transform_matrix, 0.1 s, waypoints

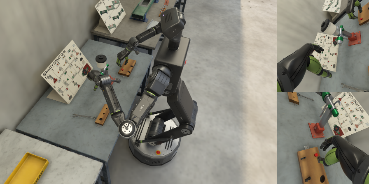R 414 -194 850, 1 -1 -100, 71 71 0, 30, tips 15 23 124, 24 69 125, 6 68 125, -9 40 66, -21 39 60. L 455 227 1045, 43 -1 -90, -54 80 -26, 88, tips 16 5 125, 24 -98 126, 6 -98 125, -10 -41 66, -21 -39 60. Base. Camera -46 1006 2042, 16 -62 -77, -95 -31 6
right matrix: -0.708 0.706 0.007 0.414 0.706 0.708 -0.007 -0.194 -0.010 0.000 -1.000 0.850; gripper: 0.030; thumb: 0.015 0.023 0.124; index: 0.024 0.069 0.125; middle: 0.006 0.068 0.125; ring: -0.009 0.040 0.066; little: -0.021 0.039 0.060
left matrix: -0.721 -0.543 0.430 0.455 -0.603 0.797 -0.006 0.227 -0.340 -0.264 -0.903 1.045; gripper: 0.088; thumb: 0.016 0.005 0.125; index: 0.024 -0.098 0.126; middle: 0.006 -0.098 0.125; ring: -0.010 -0.041 0.066; little: -0.021 -0.039 0.060
base: 0.000 0.000 0.000

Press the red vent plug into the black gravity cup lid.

right matrix: -0.706 0.708 -0.005 0.414 0.708 0.706 -0.006 -0.194 0.000 -0.008 -1.000 0.826; gripper: 0.021; thumb: 0.015 0.028 0.124; index: 0.024 0.065 0.125; middle: 0.006 0.066 0.125; little: -0.021 0.039 0.059
left matrix: -0.691 -0.560 0.457 0.453 -0.629 0.777 0.000 0.241 -0.355 -0.288 -0.889 1.031; thumb: 0.016 0.004 0.125; little: -0.021 -0.039 0.059
